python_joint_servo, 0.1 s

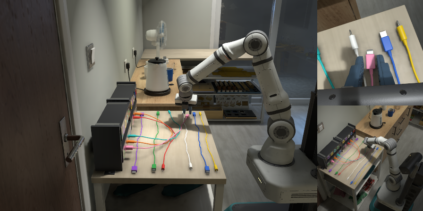R joints 22 16 114 -38 54 109, 454 -276 36, -14 -48 -86, -96 28 0, 22. Torso joints 275. Base. Camera 637 1154 624, -2 -93 -36, -100 2 -1
arm.servo_j([0.377, 0.287, 1.982, -0.672, 0.939, 1.898])
arm.gripper.move(0.022)
torso.move(0.275)
base.move(0.000, 0.000, 0.000)

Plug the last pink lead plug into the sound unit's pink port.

arm.servo_j([0.386, 0.292, 1.979, -0.673, 0.937, 1.898])
